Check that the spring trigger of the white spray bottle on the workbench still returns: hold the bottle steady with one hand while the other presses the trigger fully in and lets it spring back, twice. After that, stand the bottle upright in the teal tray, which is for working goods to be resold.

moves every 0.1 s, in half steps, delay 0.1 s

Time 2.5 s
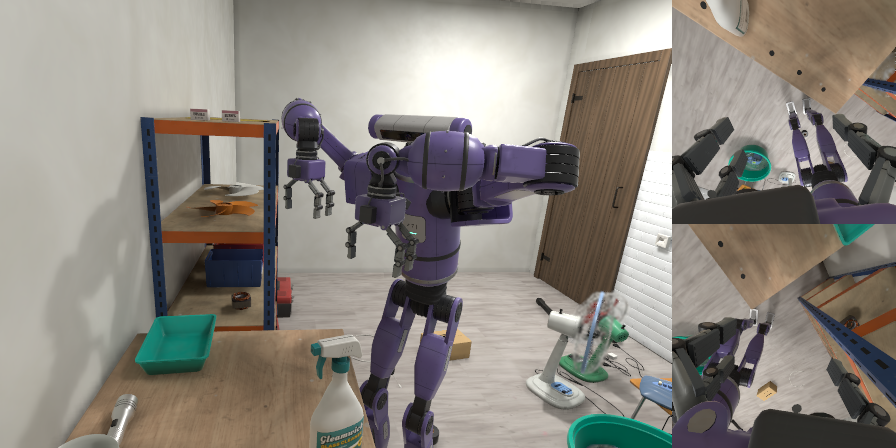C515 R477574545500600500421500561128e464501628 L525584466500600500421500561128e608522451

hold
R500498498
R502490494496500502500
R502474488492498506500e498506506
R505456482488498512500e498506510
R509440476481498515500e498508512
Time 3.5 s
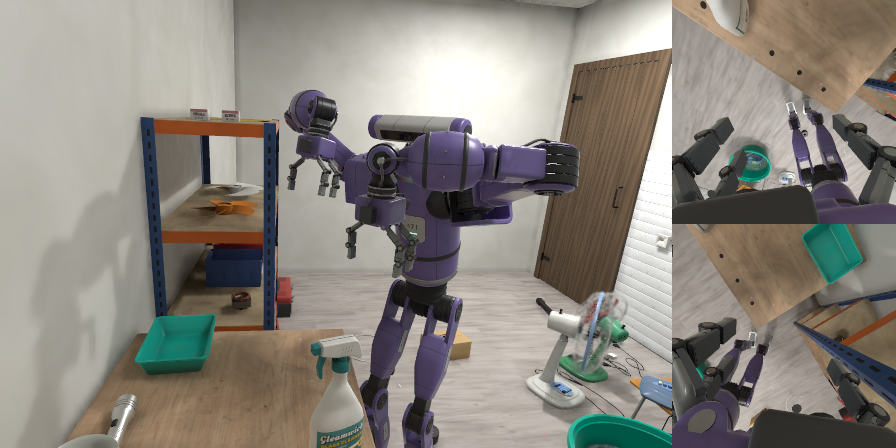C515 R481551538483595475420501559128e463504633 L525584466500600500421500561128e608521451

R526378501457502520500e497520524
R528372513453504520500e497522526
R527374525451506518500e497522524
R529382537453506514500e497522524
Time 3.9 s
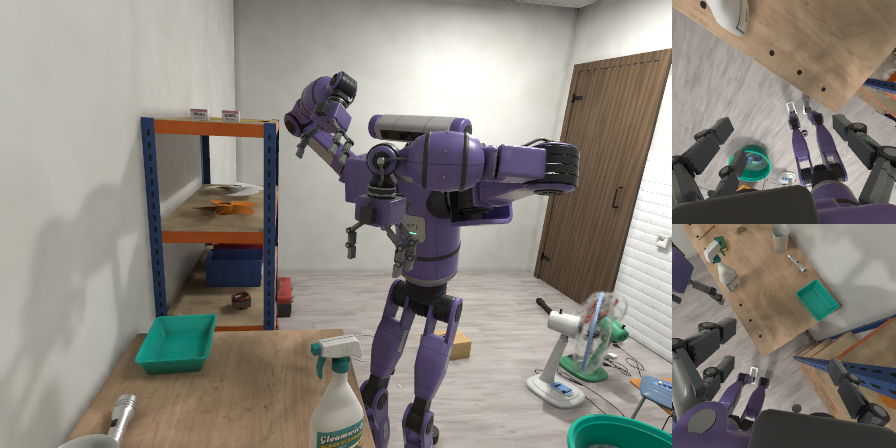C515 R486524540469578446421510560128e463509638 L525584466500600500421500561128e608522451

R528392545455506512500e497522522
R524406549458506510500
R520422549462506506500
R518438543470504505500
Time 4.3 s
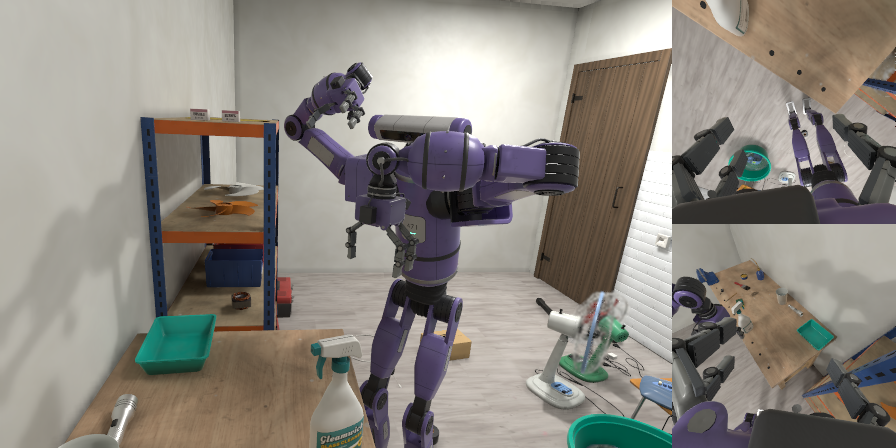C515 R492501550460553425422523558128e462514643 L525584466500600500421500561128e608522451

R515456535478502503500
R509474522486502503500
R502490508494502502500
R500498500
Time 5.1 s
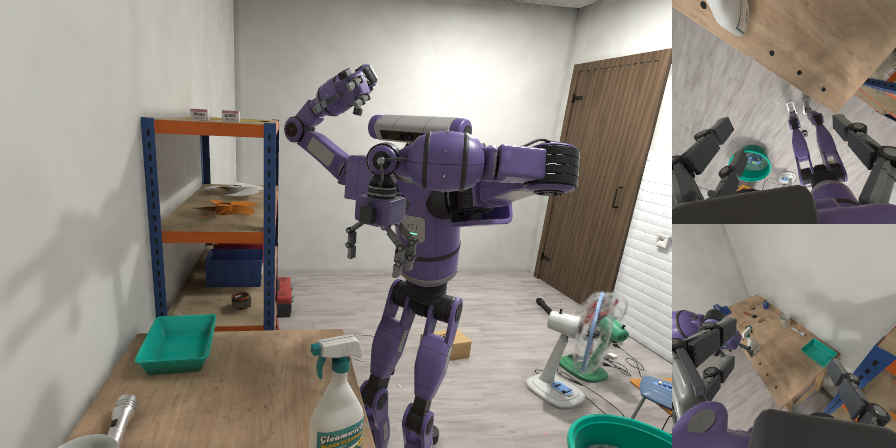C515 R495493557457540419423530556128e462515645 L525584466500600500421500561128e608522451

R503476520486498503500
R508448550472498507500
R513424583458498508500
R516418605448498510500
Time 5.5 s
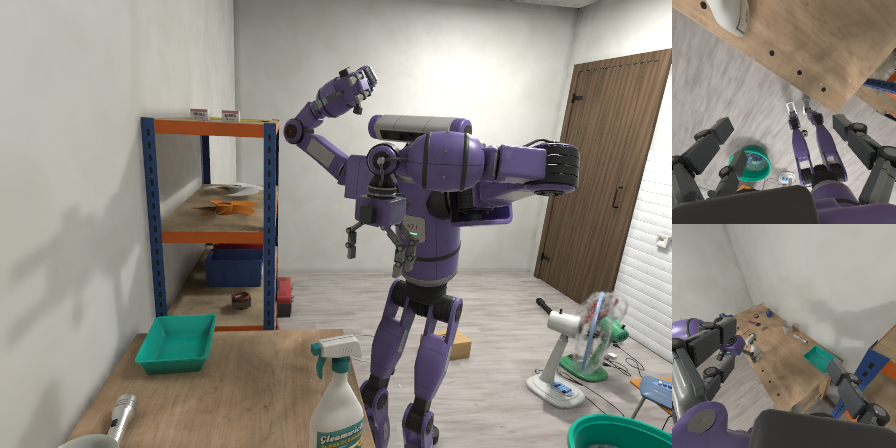C515 R496484564457526413421536550128e461520647 L525584466500600500421500561128e608522451

R514430609448496508500
R508450590458496504500
R504472554474498503500
R503490520
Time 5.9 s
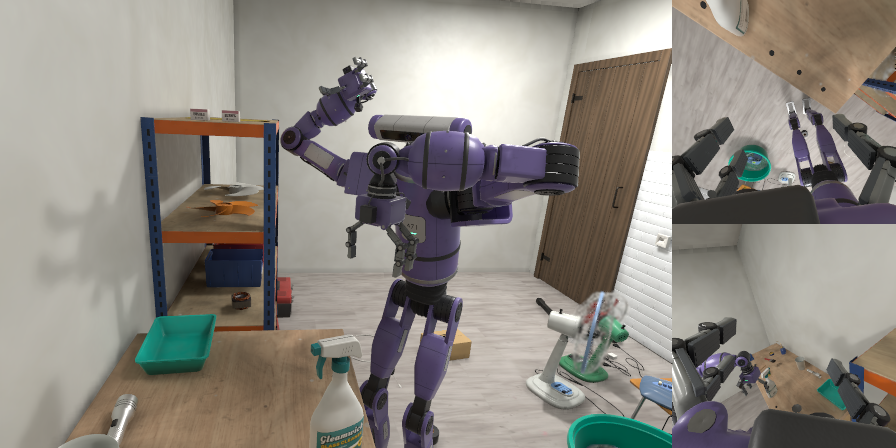C515 R498471586460492409418547532128e458529648 L525584467500600500421500561128e608522451

R502498502
hold
hold
hold
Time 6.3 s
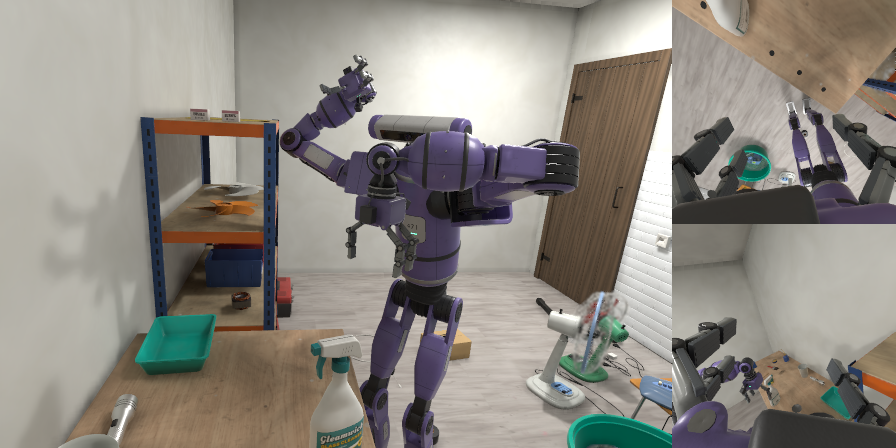C515 R499470587459490409418547532128e458529648 L525584466500600500421500561128e608522451

R498502498
R492508494504498498500
R484518487508496494500
R477526481510494490500
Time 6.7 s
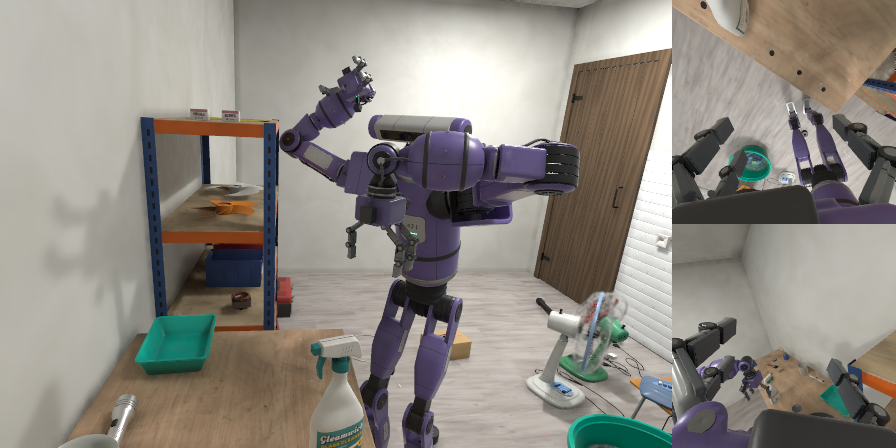C515 R497472585461494408418548532128e457530647 L525584466500600500421500561128e608522451

R471534477514492489500
R467544475519490487500
R463554473521488485500e490550508
R461564474521484481500e496558512
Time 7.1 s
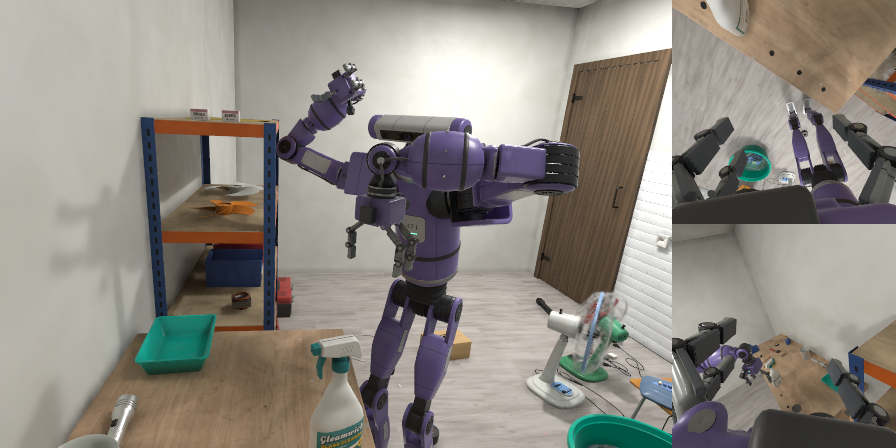C515 R490482580468510406420551532128e454539647 L525584466500600500421500561128e608522451

R461572478523482477500e496564512
R463576481521482475500e501568516
R467580485519482471500e509574524
R472584493519480469500e519578533
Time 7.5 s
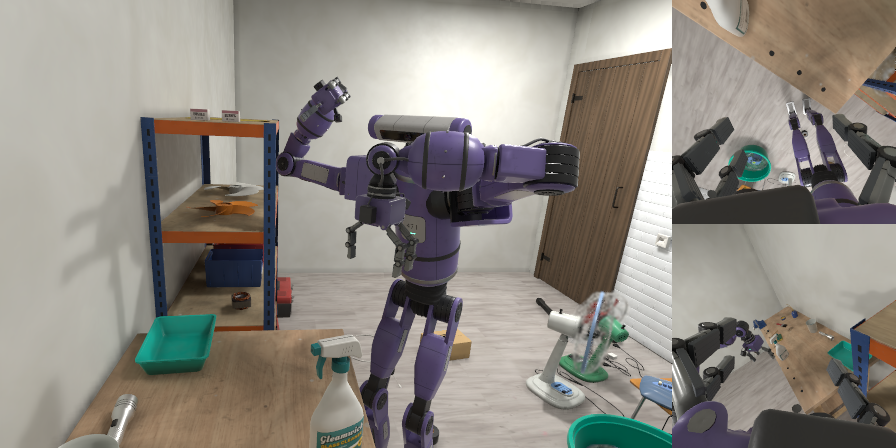C515 R482499575485529406427561531128e454554651 L525584466500600500421500561128e608522451

R478584503517480467500e528578539
R482584511513482465500e542574546
R487576518509482464500e552574552
R493568524505484462500e566566559
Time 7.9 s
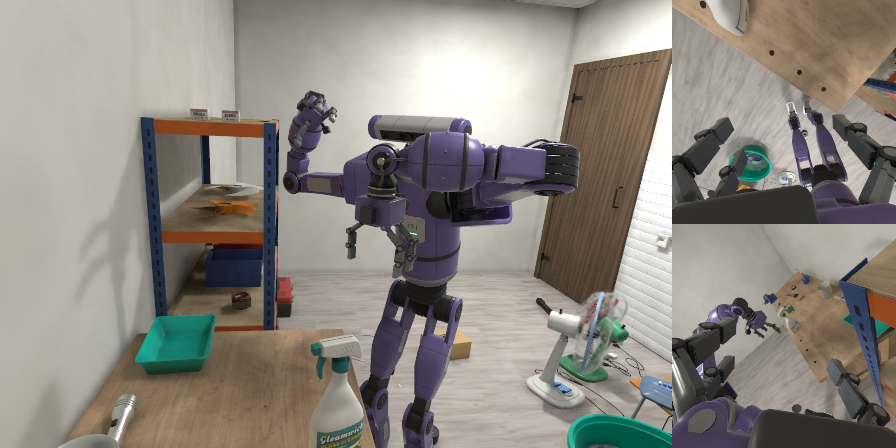C515 R478517577508539409441576527128e463571661 L525584466500600500421500561128e608522451

R497564530503488462500e576560561
R501552536499492464500e586546561
R502544540495496464500e594536560
R502534542493500466500e602526560
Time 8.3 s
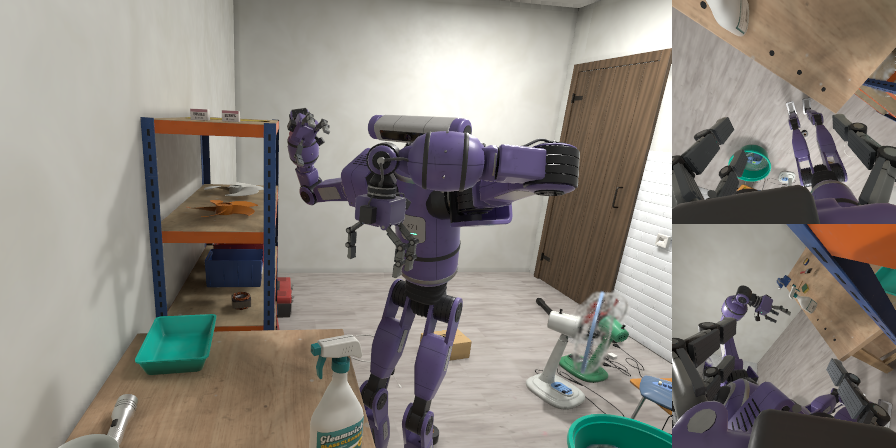C515 R477529584526533409463590523128e482583675 L525584466500600500421500561128e608522451

R504526542493502470500e602510556
R506516542491506474500e602500548
R508510540489508480500e606498544
R517502537484508489500e605492536
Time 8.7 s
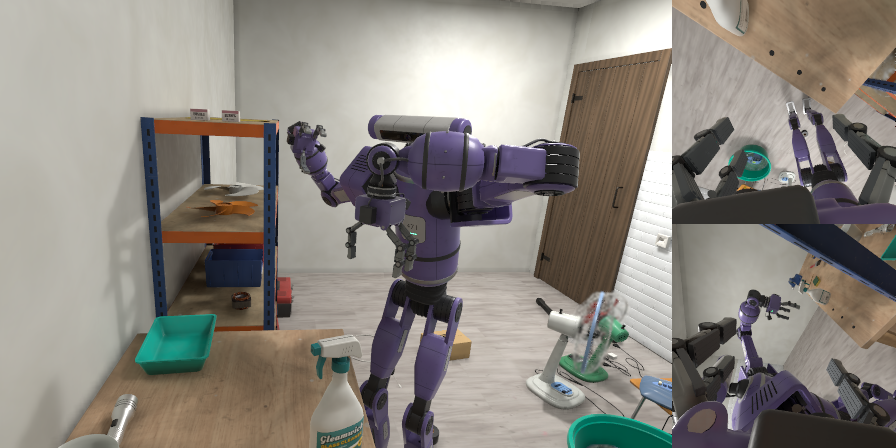C515 R478533593528522407482597518128e499584683 L525584466500600500421500561128e608522451

R523496531484510499500e605488530
R525490523484510505500e595490522
R523492517488510508500e585488515
R517490515490510508500e576486511
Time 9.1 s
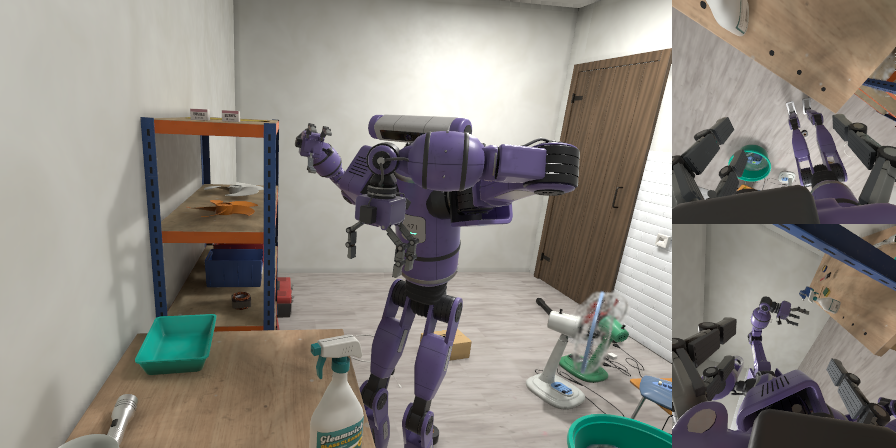C515 R484532599520510402482598506128e526582691 L525584466500600500421500561128e608522451

R514492513492508508500e558488506
R510494508494506506500e544490504
R506496504496504502500e528492501
R502498502e514496501
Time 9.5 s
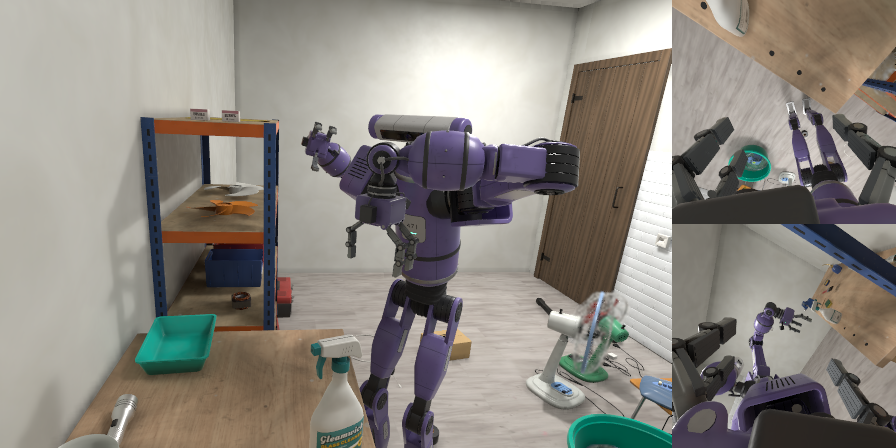C515 R486530601514506401478598503128e536579692 L525584467500600500421500561128e608522451

hold
R500500500500500500500
hold
hold
R504524502498496488460e494536490
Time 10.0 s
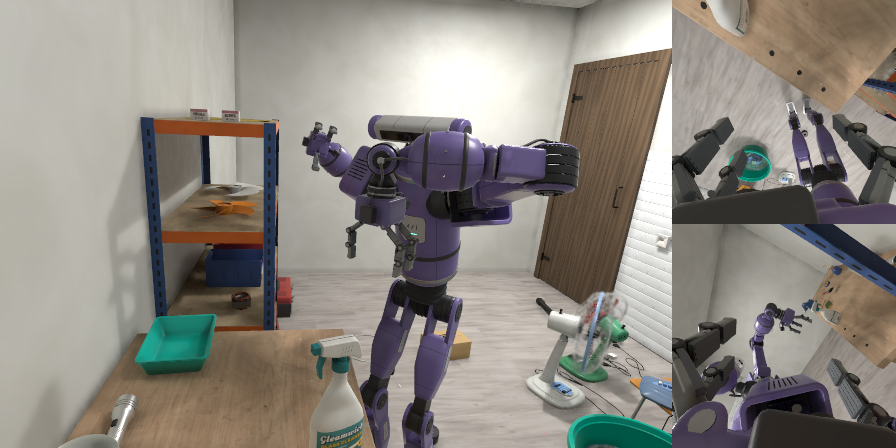C515 R486530602514505401478598502128e537579692 L525584466500600500421500561128e608522451

R508548502497490474460e497560482
R508558502495488468460e515548483
R506560500495488466500
R508558496497488468500
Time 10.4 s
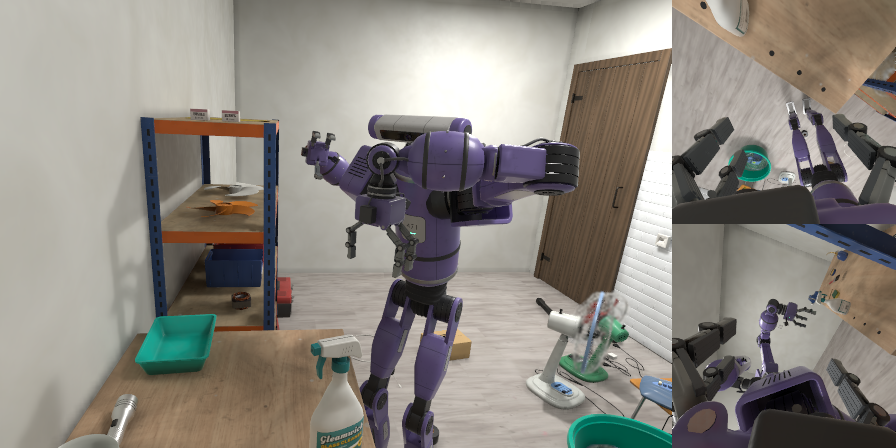C515 R487539602520500402494600499128e538588689 L525584466500600500421500561128e608522451

R508558494497490468460 L500500496500500502460
R508560492497490468460e529520487 L497500478496504506460
R506560488495490468460e525518487 L494500458490510512460
R507560484495490468460e525520487 L490500446487514516500
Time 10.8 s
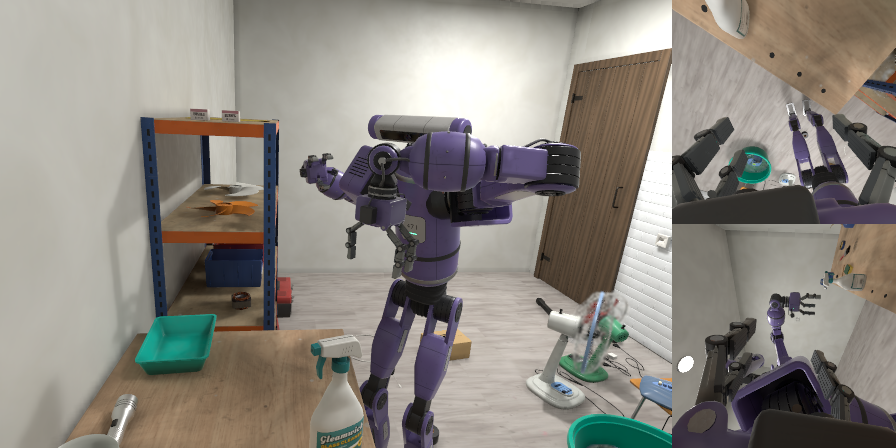C515 R489553600528488405523597495088e545597684 L525584463497600498422499563128e611523451

R507562480497490468460e521520487 L488502439485514517500
R505564472497492468460 L488504437485514517460
R503564466495492468460 L488500437485514517468
R504564456493494468460e513532476 L488500439485514517500
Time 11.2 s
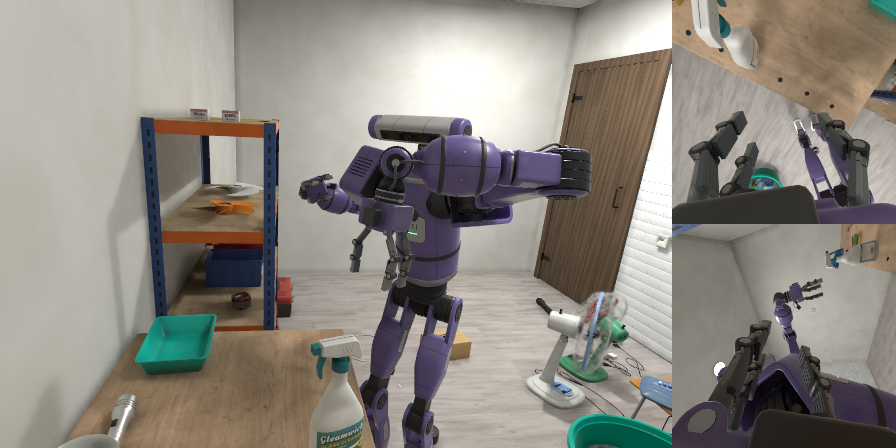C515 R491567595530476408548588493048e549603680 L522584450484598489430497571088e617525451

R502566446493496470460e511534474 L488500439485514517500
R503564434493498472460e505538470 L490500438485514517500
R499560424495500474474 L490500438485512517500
R497554416497502478500 L488504439485512517500
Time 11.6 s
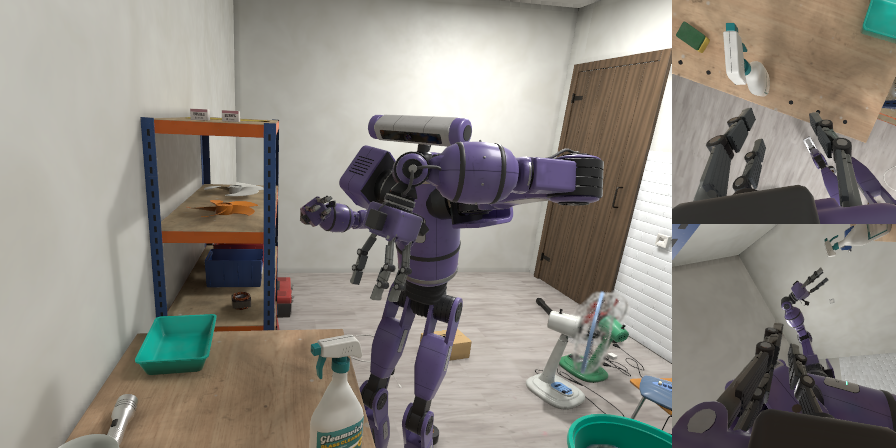C515 R491582582526463411567573489005e551613672 L520584436469593481439496579076e623528451

R495546412497504482500 L488500439485514517500
R494538408499508486500 L488500439487514518500
R492532406500510492500e486544457 L490500444487514518500
R492524404500510496500e480542457 L492500450487512516500
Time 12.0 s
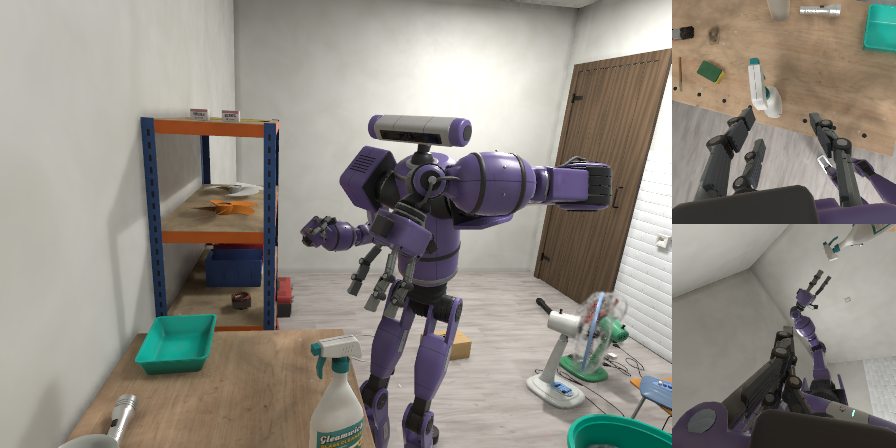C515 R491591562518456412576563484000e549624662 L517585423456586475448498585076e628532451

R490520402500512498500e478542453 L492500458489510514500
R488516401502514500500e476542449 L493498464492506512500
R488514401504514502500 L495504472494504508500
R490506404504514504500 L499500484
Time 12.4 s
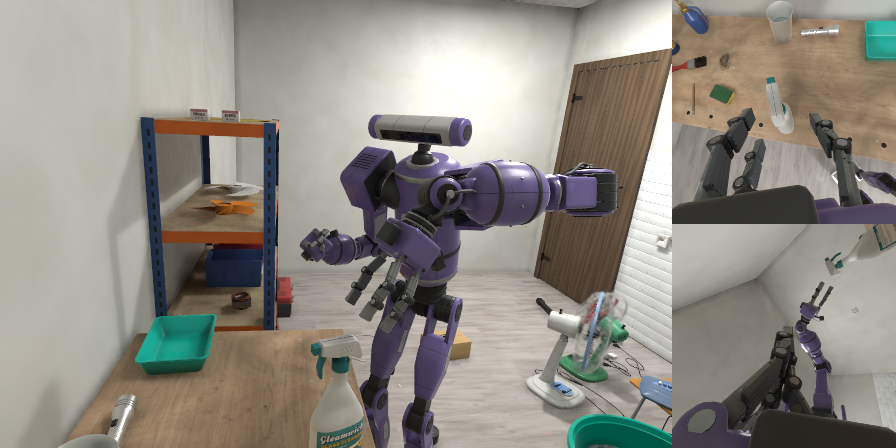C515 R489595540510455411575562477000e544634650 L516585414446580473454500589076e631534452

R488504407504514504500 L500498496498502502500
R487504419504514506500
R491502434504512506500
R494500462
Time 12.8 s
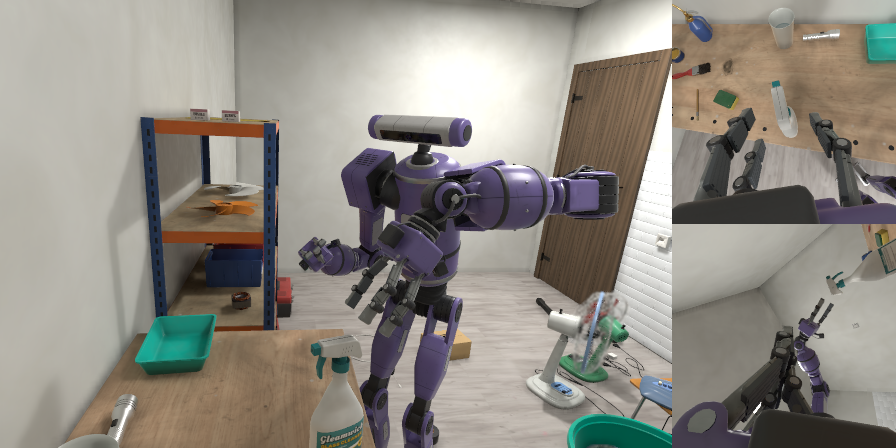C515 R487596520503456410570565471000e538641638 L516585413445579472455500590076e631534452

hold
hold
hold
hold
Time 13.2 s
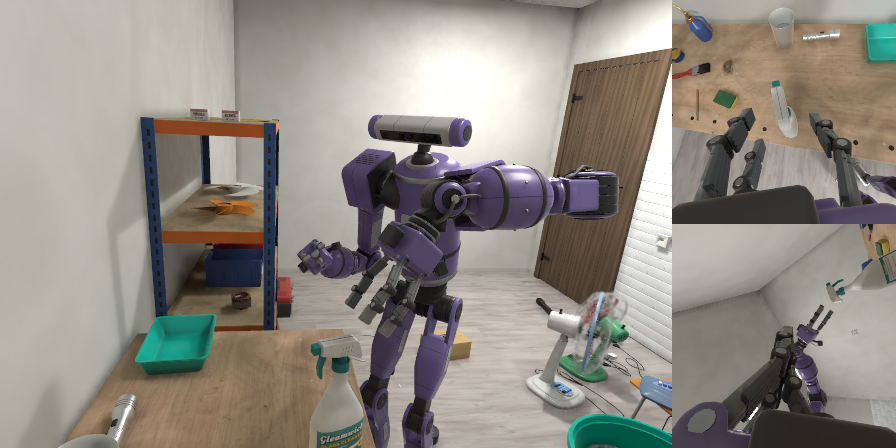C515 R487596517502457410569566470000e537641637 L516585413445579472455500589076e631534452

hold
R498500500
hold
hold
hold
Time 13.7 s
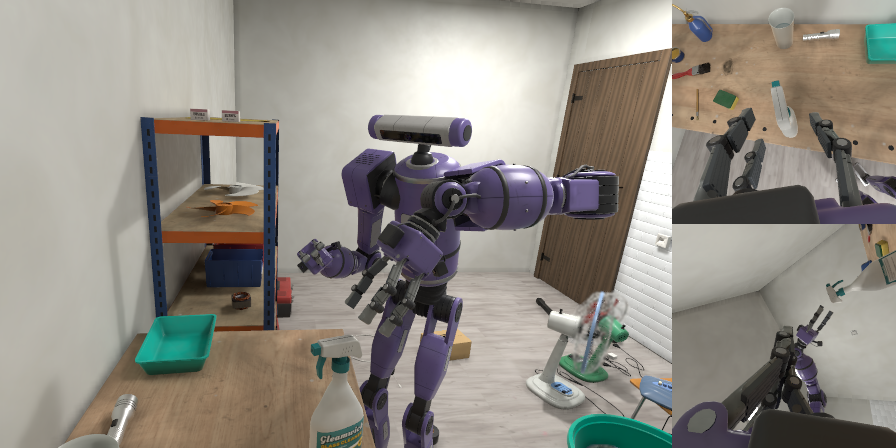C515 R487596517502457410569566470000e537641637 L516585413445579472455500589076e631534452

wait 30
R498496496500502502500 L496504498
R495476476498508508500 L482520489
R490456452495514516500 L471540479500500500480e468512489
R485446429495520522500 L465550475
R485446415495524526500e431520433 L465548477500498500500
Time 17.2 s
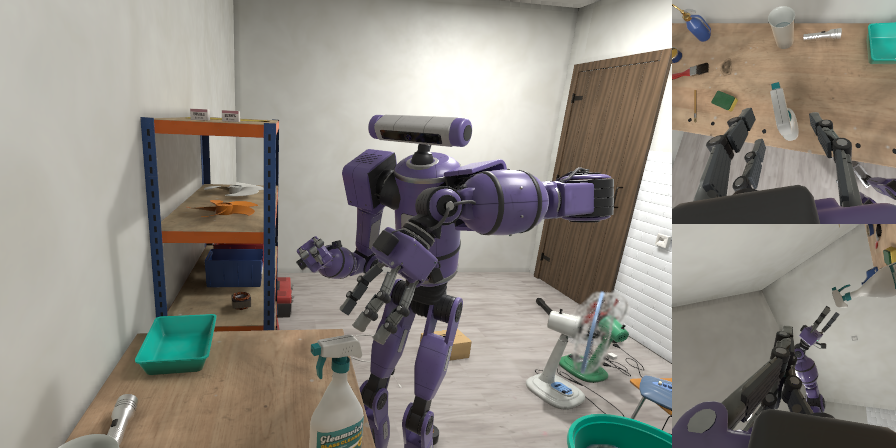C515 R485590510499455411561571464000e530645629 L511590410445579472455500589076e625537449

R488454407499526526500e413512433 L473540485
R488464405503524526500e401502434 L480530491500500500460
R491472412503522524500e439504424 L488514496500500502460
R493484420505518520500 L496506498500500502460
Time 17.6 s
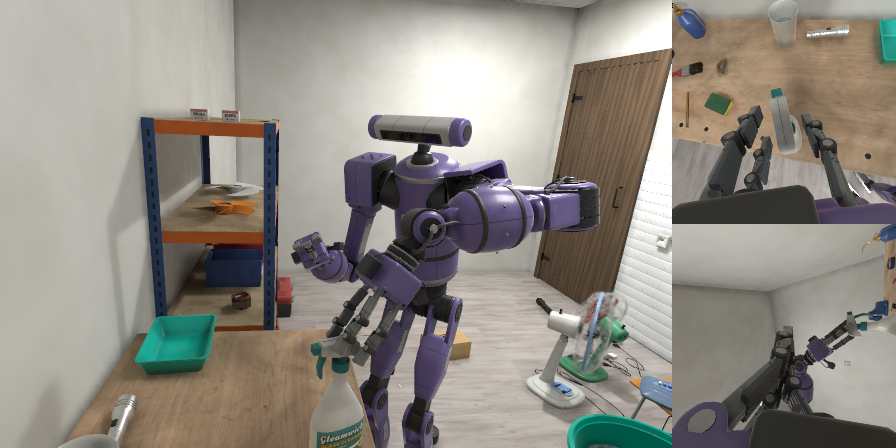C515 R482580489492454412538580454000e513647612 L506598407445579473455500589041e620540448

R493492416507518518500 L502500500500500500468
R492498404511518518500
R492506396515518519500
R492512394519516519500
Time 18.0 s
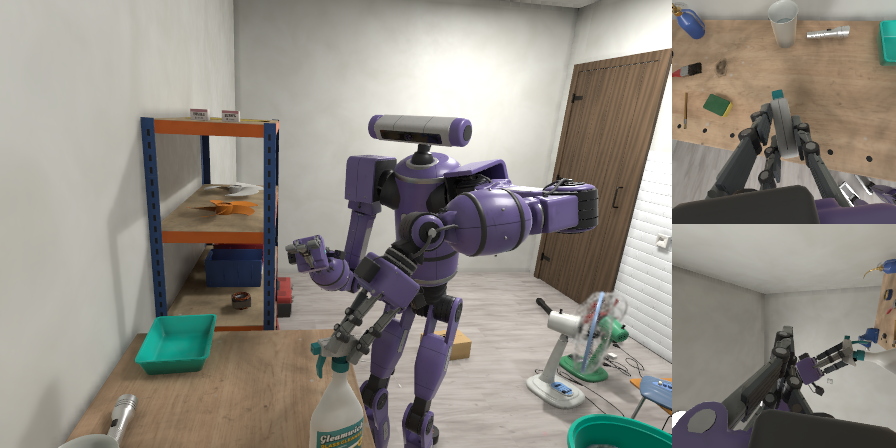C515 R481578470487457411519587455000e520648587 L505599406445579473455499589024e620540448

R494518394521514519500
R494524396525510517500
R496530396528508513500
R496534398530504511500
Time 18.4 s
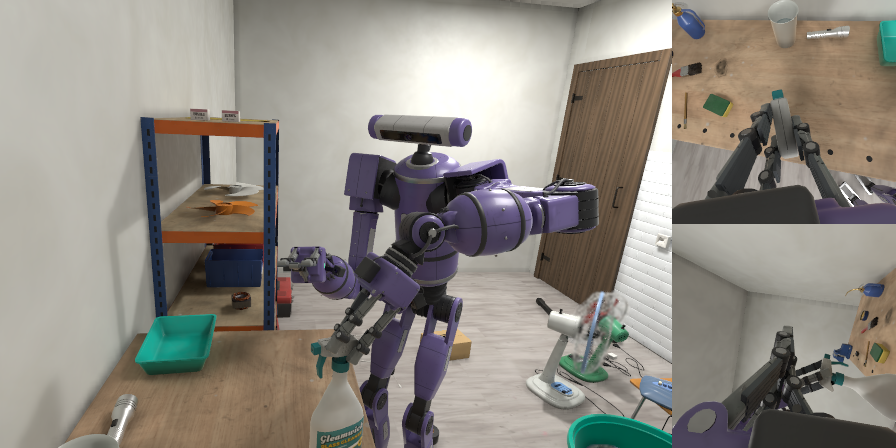C515 R479582446484469406503595468000e524643566 L505599406445579473455499589024e620540448

R498540402534500511500 L500500500
R496542410538496509500 L500504500
R497542418538492505500e479460431
R499542430536488503500e468460441
